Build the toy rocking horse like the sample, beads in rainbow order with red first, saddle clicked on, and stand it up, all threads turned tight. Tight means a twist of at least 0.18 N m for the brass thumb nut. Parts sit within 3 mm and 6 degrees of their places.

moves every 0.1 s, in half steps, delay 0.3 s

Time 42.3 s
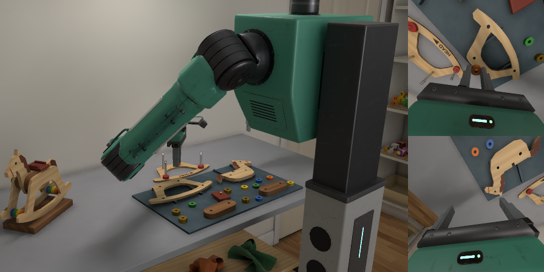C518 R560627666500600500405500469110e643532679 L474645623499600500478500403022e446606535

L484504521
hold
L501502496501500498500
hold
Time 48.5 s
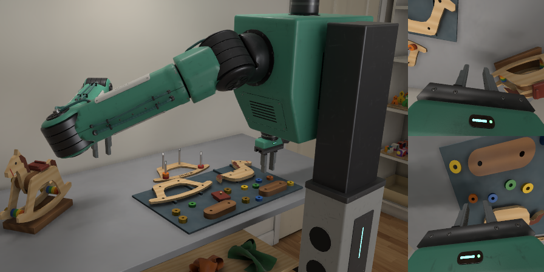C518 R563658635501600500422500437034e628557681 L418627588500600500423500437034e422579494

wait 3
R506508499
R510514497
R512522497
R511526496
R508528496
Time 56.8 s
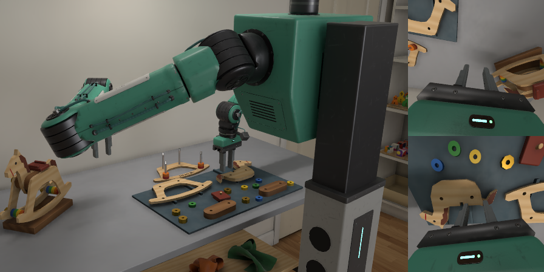C518 R527656628500600500433500425034e590559681 L418627588500600500423500437034e422579494

R544504446500490500500
R530504465
R516504482
R508502493498498499500
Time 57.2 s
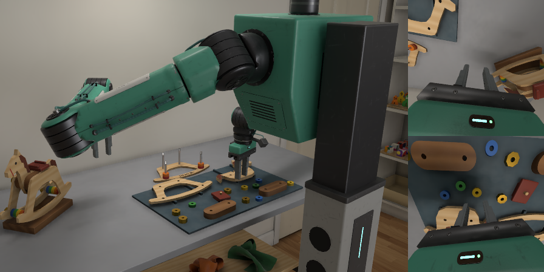C518 R538656613500600500440500420034e589563680 L418627588500600500423500437034e422579494

hold
R500502500500500500500
R500502500
hold
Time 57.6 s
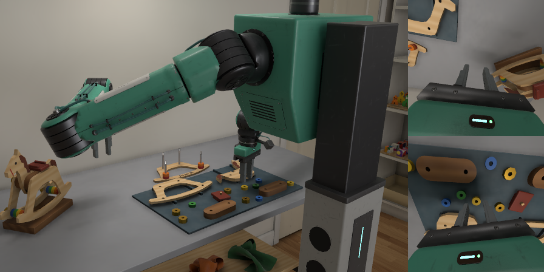C518 R540657611500600500441500419034e589564680 L418627588500600500423500437034e422579494

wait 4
R502508501
R502518501
R499528502
R499532502
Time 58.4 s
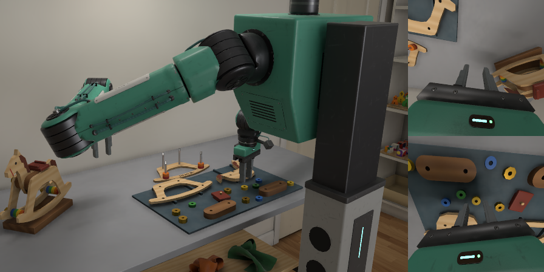C518 R540657611500600500441500419034e589564679 L418627588500600500423500437034e422579494

R500532500
R502528501
R502522501
R503514500
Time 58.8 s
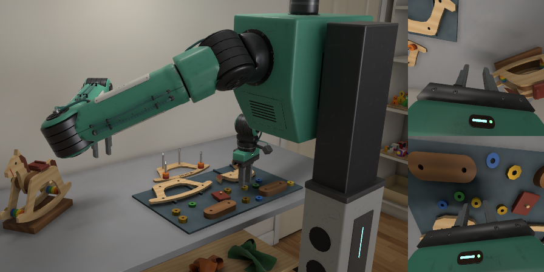C518 R539663612500600500441500419034e588567678 L418627588500600500423500437034e422579494

hold
hold
R501502498500500500480
hold
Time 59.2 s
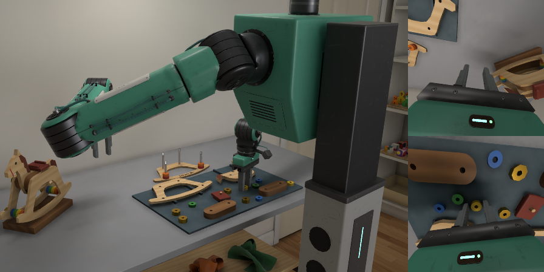C518 R539666612500600500441500419034e588569678 L418627588500600500423500437034e422579494

hold
hold
hold
hold
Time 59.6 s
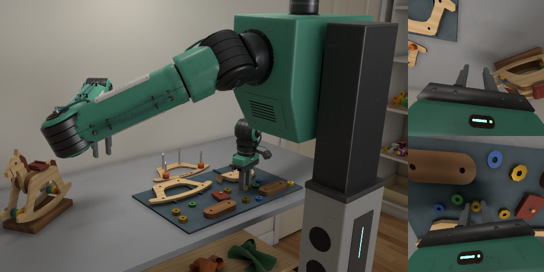C518 R539666612500600500441500419024e588569678 L418627588500600500423500437034e422579494

R502490501
R499476502
R484458505
R464450510
R430454522
R401464530
R385468535
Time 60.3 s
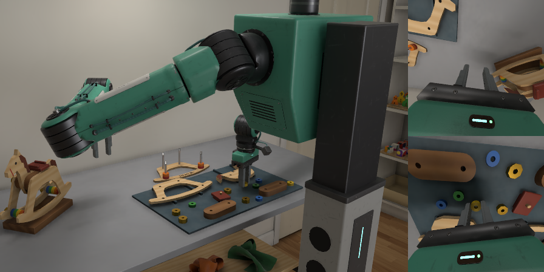C518 R537659612500600500441500419024e587564679 L418627588500600500423500437034e422579494

R378470538
R378472538
R378474538
R378476538
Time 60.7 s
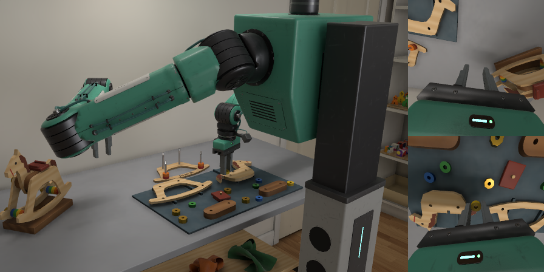C518 R516651619501600500441500419024e575558677 L418627588500600500423500437034e422579494

R379480536
R384488537
R390496534
R417502527
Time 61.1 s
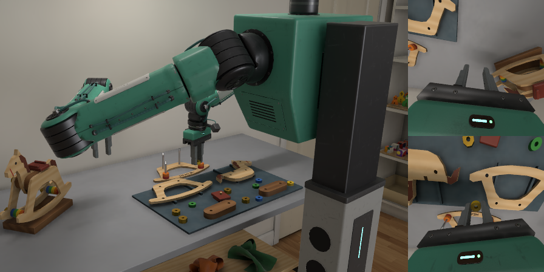C518 R493647626501600500441500419024e564556673 L418627588500600500423500437034e422579494

R447504517
R477504510
hold
hold
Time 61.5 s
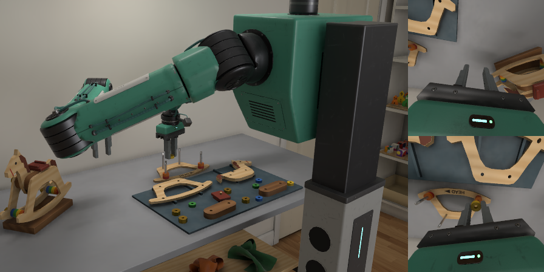C518 R469645633501600500441500419024e550557663 L417627588500600500423500437034e422578494

hold
hold
R503502500
hold
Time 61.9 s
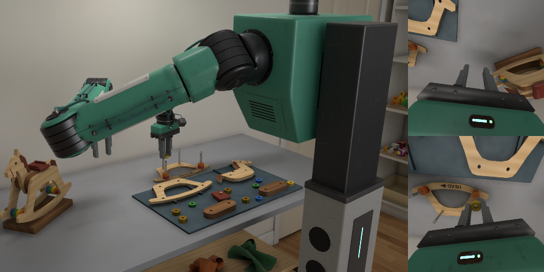C518 R467645634500600500441500419024e549558663 L418627588500600500423500437034e422578494

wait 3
R503504500
R503506500
R503512500
R503516502
R503518502
R503518500
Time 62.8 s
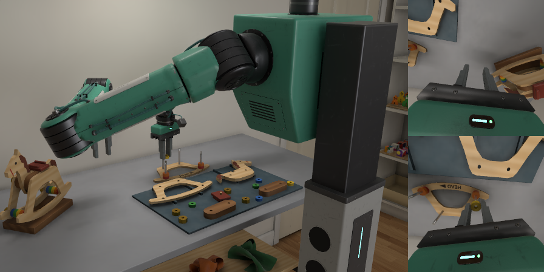C518 R467646634500600500441500419024e549558662 L418627588500600500423500437034e422579494

R504520498
R503520500
R503514500
R503508500
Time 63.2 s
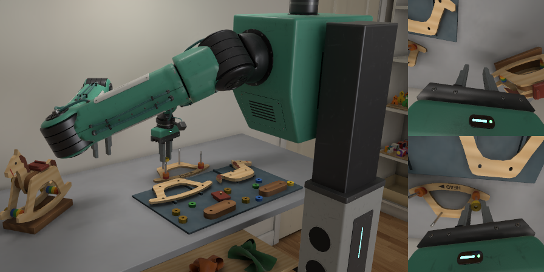C518 R467650634500600500441500419024e549561662 L418627588500600500423500437034e422579494

hold
hold
R502504501
hold
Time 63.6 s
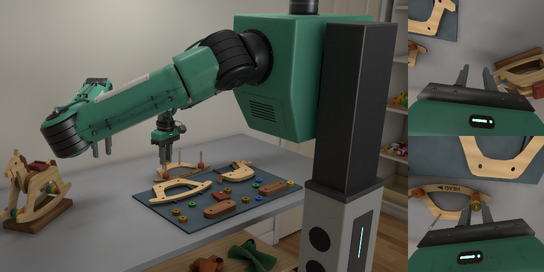C518 R467652635500600500441500419024e549561661 L418627588500600500423500437034e422578494

R501502498
R504502495
R504502498
hold
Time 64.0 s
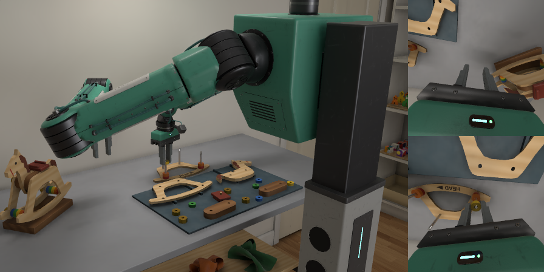C518 R467652635500600500441500419024e549561661 L418627588500600500423500437034e422579494

hold
R500500500
R500502500
R503506500
hold
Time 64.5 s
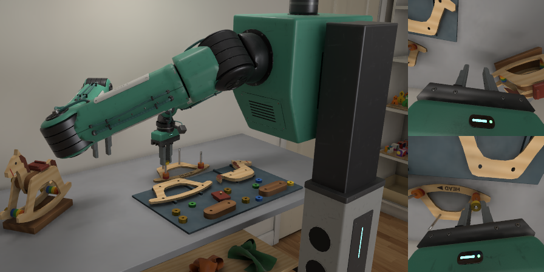C518 R467652634500600500441500419024e549561661 L418627588500600500423500437034e422579494

hold
hold
hold
hold
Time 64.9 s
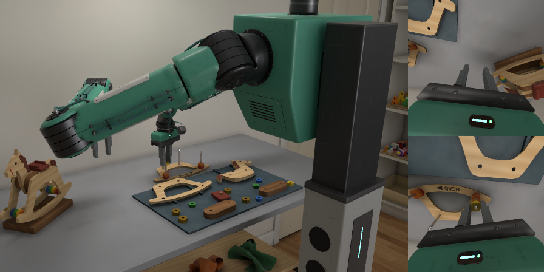C518 R467652634500600500441500419024e549562661 L418627588500600500423500437034e422578494

R503500500
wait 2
R503510500
R503522500
R503534500
R503540500
R503532500
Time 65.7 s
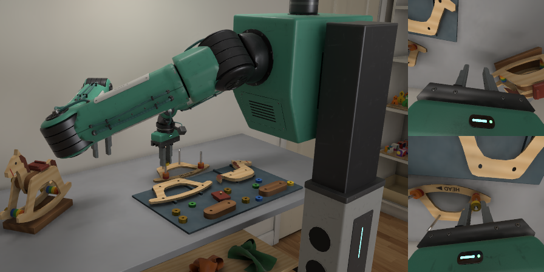C518 R467654634500600500441500419024e548563661 L418627588500600500423500437034e422579494

R502520501500500500510
hold
hold
hold
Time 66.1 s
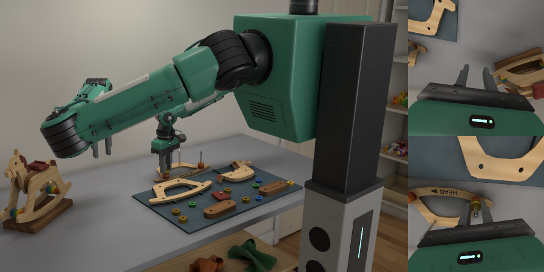C518 R467660635500600500441500419024e548567659 L418627588500600500423500437034e422578494

hold
hold
hold
hold
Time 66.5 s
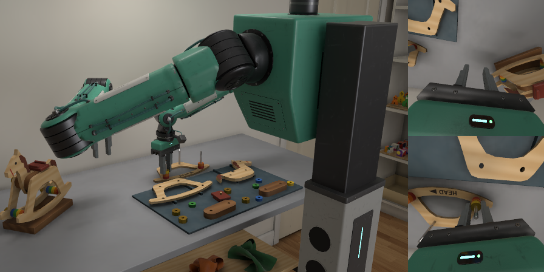C518 R467661635500600500441500419034e548567659 L418627588500600500423500437034e422579494

R510492493
R523482487
R548474476500498500500
R574474469500496500500e538466539
R603482471500492500500
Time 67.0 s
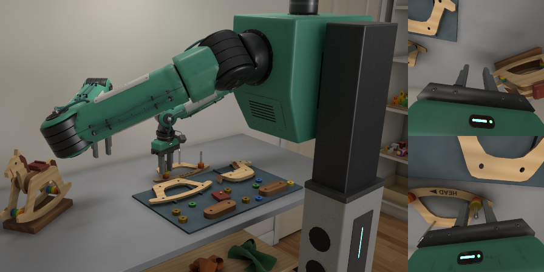C518 R468660634500600500441500419034e549565660 L418627588500600500423500437034e422579494

R624492476500486500500
R637502486500482500500
R641504490500480500500
R644504492500480500500
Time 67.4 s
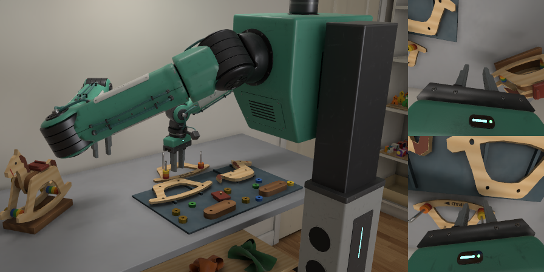C518 R485655628500600500445500417034e560560670 L418627588500600500423500437034e422578494

R644504492498480499500
R644506492500480497500
R643506491501480498500
R642506493501480498500
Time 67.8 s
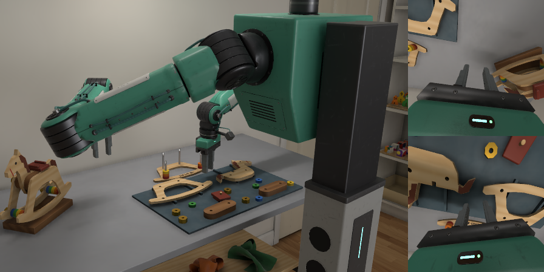C518 R510655626499600500455500410034e574557677 L418627588500600500423500437034e422578494

R644506492498480499500e617498514
R643506491498480499500e643518504
R643506491500480500500e663524491
R638504495501482498500e669522476
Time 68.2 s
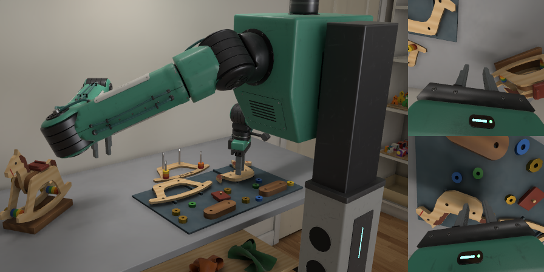C518 R543656624500600500471500404034e602556683 L418627588500600500423500437034e422578494

R626504493501482498500e666514464
R596504493501486498500e627502466
R564504496500492500500e583496470
R528504499500496500500e541494486
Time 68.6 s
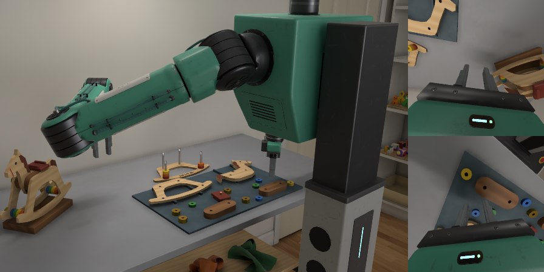C518 R572656623500600500484500401034e636561678 L418627588500600500423500437034e422579494

hold
R501502498
hold
hold
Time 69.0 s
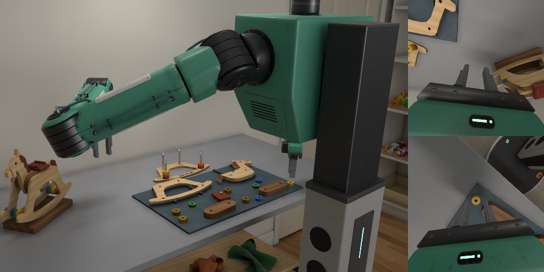C518 R583656622500600500490500400034e647561675 L418627588500600500423500437034e422579494

hold
hold
hold
hold
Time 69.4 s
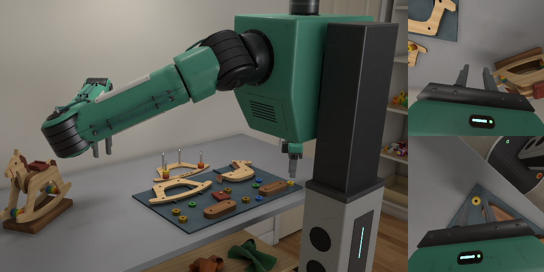C518 R583656622500600500490500401034e647561675 L418627588500600500423500437034e422579494

hold
R500502500
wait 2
R500502497
hold
R501504498
R501510498
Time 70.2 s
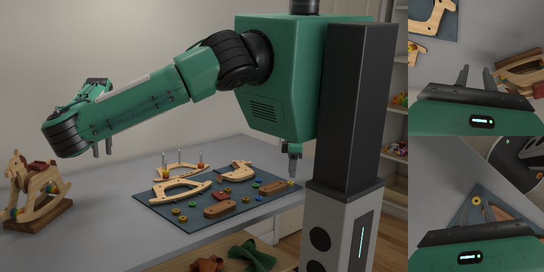C518 R583656622500600500490500401034e647561675 L418627588500600500423500437034e422579494

R500518500
R498526499
R498532499
R498532499
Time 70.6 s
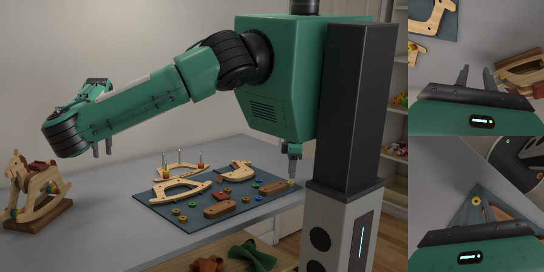C518 R583658622500600500490500401034e646562675 L418627588500600500423500437034e422579494

R500528500
R501522498
R501514498
hold
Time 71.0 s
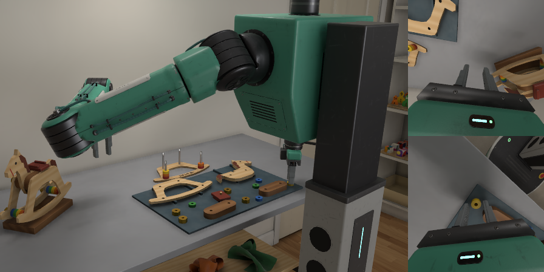C518 R582663622500600500490500401034e645565675 L418627588500600500423500437034e422579494

hold
R501502498500500500481
hold
hold
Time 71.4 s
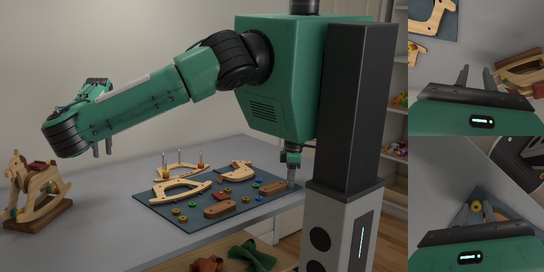C518 R582666622500600500490500401034e644566675 L418627588500600500423500437034e422579494

hold
hold
R501502498500500500490
hold
hold
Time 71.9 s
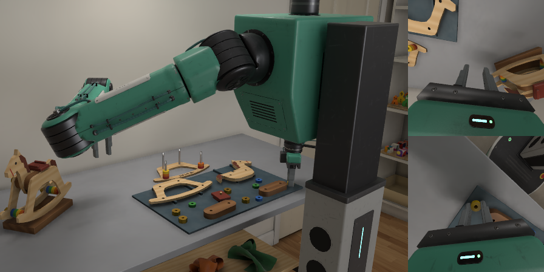C518 R582666622500600500490500401022e644566675 L418627588500600500423500437034e422579494

R500490500
R497474500
R482460507500502500500
R462452516501504498500
R430458532501506498500
R403466544500510500500
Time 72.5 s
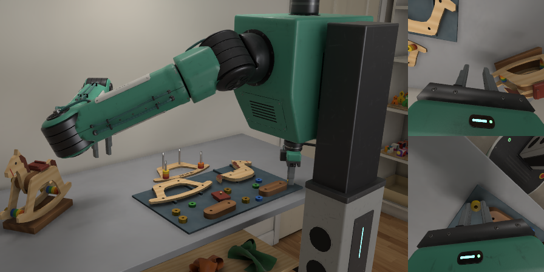C518 R582662622500600500490500401022e644564675 L418627588500600500423500437034e422579494

R387474552500512500500
R383478554500512500500e411482525
R382478556500512503500e407478519
R382478556500512503500e413482514
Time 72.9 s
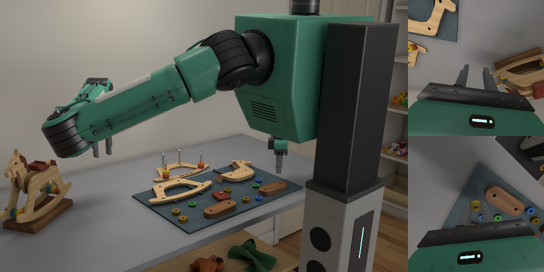C518 R566654630501600500484500401022e632561680 L418627588500600500423500437034e422579494

R382478556502512501500
R382478556500512500500
R382480556500512500500
R382484556502512501500
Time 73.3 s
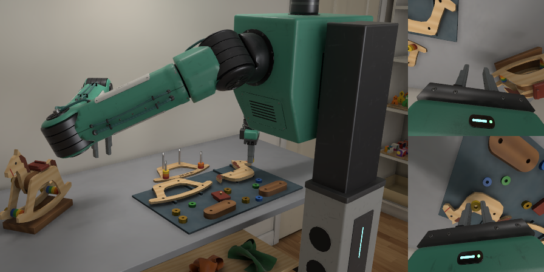C518 R541649642501600500476500403022e613558683 L418627588500600500423500437034e422579494

R385492555502510501500
R394500550500510503500
R421504538500508503500
R451506525502506501500
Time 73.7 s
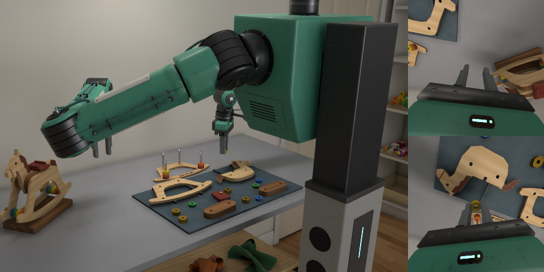C518 R515645654501600500467500406022e595558682 L418627588500600500423500437034e422579494

R477504513
hold
hold
hold
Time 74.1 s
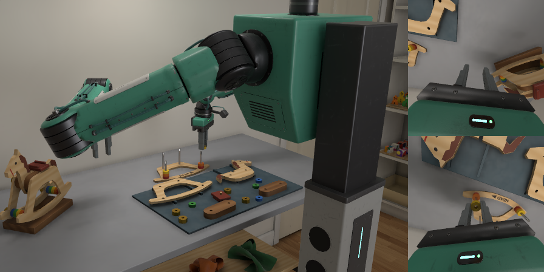C518 R500646661501600500462500407022e585559680 L418627588500600500423500437034e422579494

hold
hold
hold
hold
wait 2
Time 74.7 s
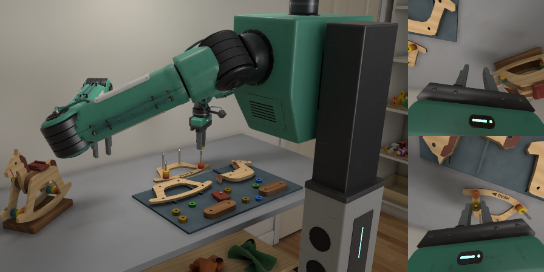C518 R500646661501600500462500407022e585559680 L418627588500600500423500437034e422579494

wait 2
R503504500
R503506500
R503512500
R503516500
R503520500
R503520500
R503520500
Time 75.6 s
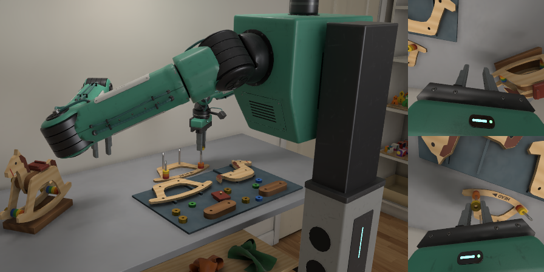C518 R500647661501600500462500407022e585560680 L418627588500600500423500437034e422579494

R503518500
R501514498
R501508498
hold
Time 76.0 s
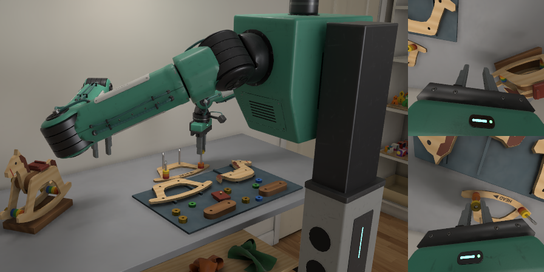C518 R500652661501600500462500407022e584562679 L418627588500600500423500437034e422579494

R503504500
hold
hold
R503510500
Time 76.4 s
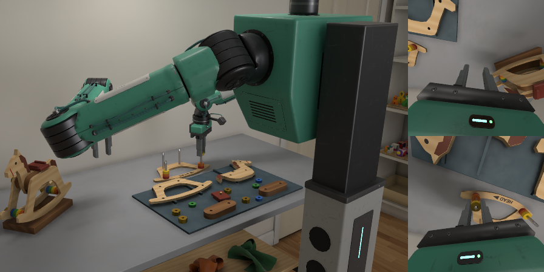C518 R500653661501600500462500407022e584563679 L418627588500600500423500437034e422579494

R503522500
R503536500
R502540501
R503532500
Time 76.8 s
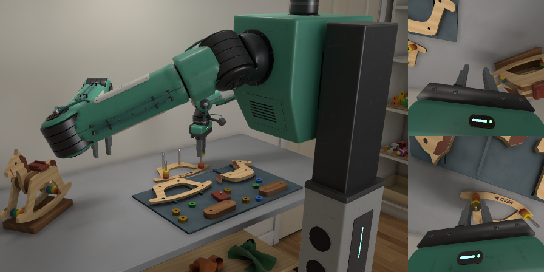C518 R500655661500600500462500407022e584564678 L418627588500600500423500437034e422579494

R501520498499500502512
R501510498
R501504498500500500500
hold
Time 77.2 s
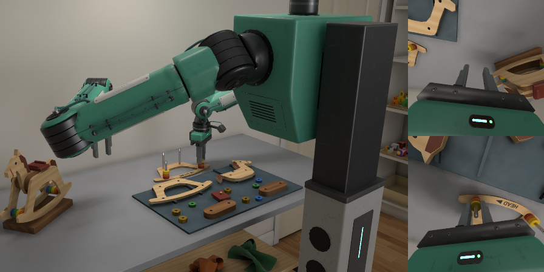C518 R500661661501600500462500407022e583567677 L418627588500600500423500437034e422579494

hold
hold
R510492497
R519482492
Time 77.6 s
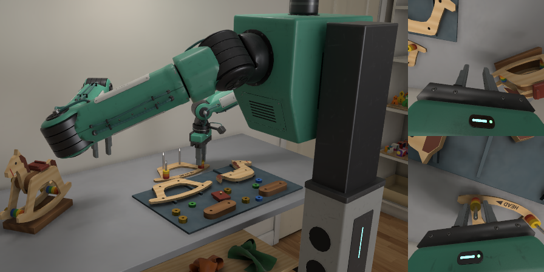C518 R500661661501600500462500407034e583568677 L418627588500600500423500437034e422579494

R536474480500502500500
R548474461500504500500
R537480432500508500500
R515490408500514500500
R494500387500518500500
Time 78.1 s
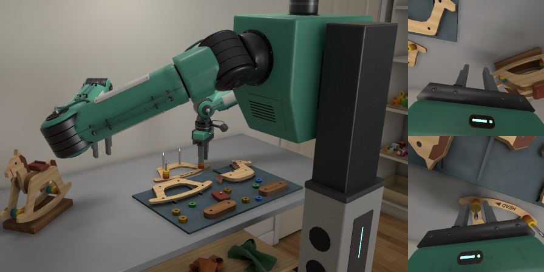C518 R505657658501600500461500408034e588565679 L418627588500600500423500437034e422579494

R481504377500522500500
R476506373500522500500
R475504375499522502500
R478504375497522500500
